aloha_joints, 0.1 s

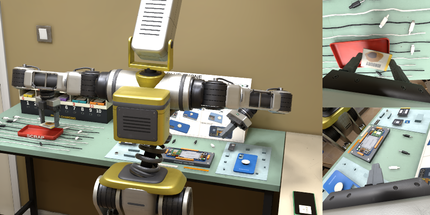R joints 71 52 -90 74 -49 88 -112, 403 -226 78, -45 62 -65, 81 59 0, 0. L joints 76 86 -94 80 -87 73 -25, 361 568 67, 0 -1 -100, -31 -95 1, 79. Torso joints 418. Base. Camera -1453 -405 871, 91 22 -34, 24 -97 1
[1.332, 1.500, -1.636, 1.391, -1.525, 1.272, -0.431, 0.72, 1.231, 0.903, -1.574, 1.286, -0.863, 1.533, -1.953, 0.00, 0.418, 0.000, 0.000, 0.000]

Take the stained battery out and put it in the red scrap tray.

[1.325, 1.483, -1.631, 1.324, -1.517, 1.271, -0.446, 0.60, 1.230, 0.903, -1.574, 1.285, -0.863, 1.533, -1.954, 0.00, 0.418, 0.000, 0.000, 0.000]
